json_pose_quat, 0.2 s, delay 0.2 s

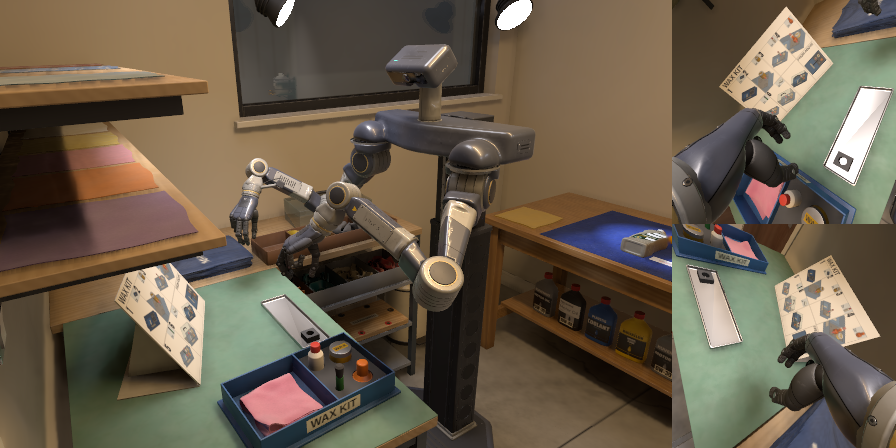R 436 -412 982, 0 0 -100, 78 62 0, 40, tips 15 19 125, 24 74 126, 6 75 126, -10 40 66, -22 39 60. L 465 11 1036, 1 0 -100, -83 56 -1, 40, tips 15 -19 124, 24 -74 126, 7 -75 125, -10 -40 66, -21 -39 59. Base. Camera 955 988 1576, -49 -80 -35, -85 53 -3
{"right": {"position": [0.436, -0.412, 0.982], "rotation": [0.000, 0.435, 0.900, 0.002], "gripper": 0.040, "thumb": [0.015, 0.019, 0.125], "index": [0.024, 0.074, 0.126], "middle": [0.006, 0.075, 0.126], "ring": [-0.010, 0.040, 0.066], "little": [-0.022, 0.039, 0.060]}, "left": {"position": [0.465, 0.011, 1.036], "rotation": [0.003, -0.469, 0.883, -0.002], "gripper": 0.040, "thumb": [0.015, -0.019, 0.124], "index": [0.024, -0.074, 0.126], "middle": [0.007, -0.075, 0.125], "ring": [-0.010, -0.040, 0.066], "little": [-0.021, -0.039, 0.059]}, "base": [0.000, 0.000, 0.000]}

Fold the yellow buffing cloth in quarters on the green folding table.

{"right": {"ring": [-0.010, 0.040, 0.065], "little": [-0.021, 0.039, 0.060]}, "left": {"position": [0.458, 0.006, 1.040], "rotation": [0.002, -0.485, 0.874, -0.001], "middle": [0.007, -0.074, 0.125]}}
